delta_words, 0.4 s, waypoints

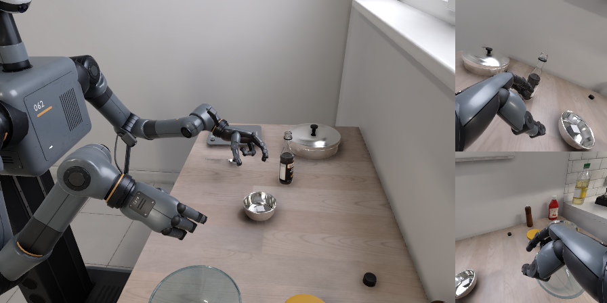R -91 451 513, 48 75 46, 70 -1 -71, 15, tips 16 24 123, 25 69 125, 6 44 75, -13 40 67. L 54 568 917, 28 57 -77, -93 -3 -36, 72, tips 16 -2 124, 28 -91 125, 6 -91 125, -13 -40 67. Camera 660, -2 51 86, 100 4 0

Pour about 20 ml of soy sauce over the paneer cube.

R right 1 open 1t500499500i500500500m500500501r500500500 L right 64 up 4 away 49 tipnear 5 ccw 3 tipright 4 open 1t500500500i501500500m500500500r500500499
